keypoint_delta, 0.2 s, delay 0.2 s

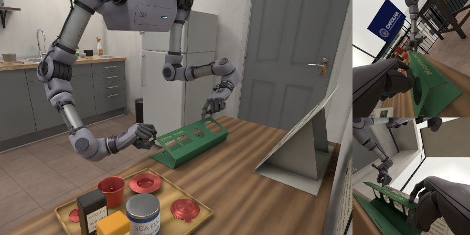R -65 363 762, 92 37 10, 36 -93 9, 0, tips 12 34 110, 22 55 109, 5 44 67, -12 41 59, -27 39 54. L 175 337 941, 0 94 -34, 72 24 66, 0, tips 33 -78 95, 26 -110 121, 5 -40 64, -11 -38 59, -27 -36 55. Base. Camera 435, 1 34 94, 100 -3 0

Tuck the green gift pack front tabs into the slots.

R500500500498504500502496500t500497500i500501500m500500500r500500500l500500500 L498519500500500500500500500t500500500i500501500m500501500r500500500l500499500
